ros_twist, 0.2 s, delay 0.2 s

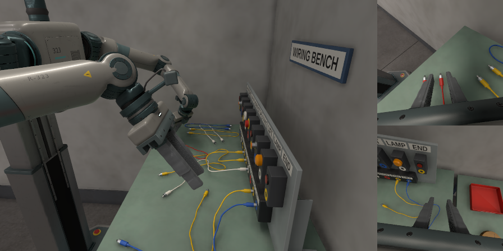R 622 -389 320, 57 1 -82, 1 -100 0, 34. L 403 419 62, -47 36 -81, 62 79 0, 34. Base. Camera 667 -794 607, -13 91 -38, 99 12 -3

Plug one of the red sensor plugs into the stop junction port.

right_twist: {linear: {x: 0.000, y: 0.000, z: 0.000}, angular: {x: 0.00, y: 0.00, z: 0.00}}
right_gripper: {position: 0.034}
left_twist: {linear: {x: 0.001, y: -0.001, z: -0.089}, angular: {x: 0.00, y: 0.00, z: -0.04}}
left_gripper: {position: 0.034}
cmd_vel: {linear: {x: 0.000, y: 0.000}, angular: {z: 0.00}}
